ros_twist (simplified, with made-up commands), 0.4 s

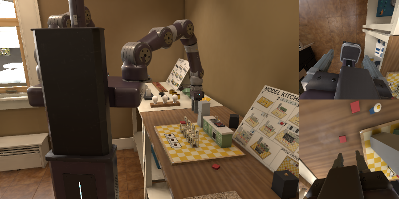R 384 -486 69, -1 1 -100, -99 -17 1, 40. L 453 98 163, 0 0 -100, 0 -100 0, 94. Base. Camera -847 -325 493, 96 9 -28, 8 -100 -2

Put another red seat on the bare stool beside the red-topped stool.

right_twist: {linear: {x: 0.043, y: -0.072, z: -0.076}, angular: {x: 0.00, y: 0.00, z: -0.04}}
right_gripper: {position: 0.040}
left_twist: {linear: {x: 0.000, y: 0.000, z: 0.000}, angular: {x: 0.00, y: 0.00, z: 0.00}}
left_gripper: {position: 0.094}
cmd_vel: {linear: {x: 0.000, y: 0.000}, angular: {z: 0.000}}
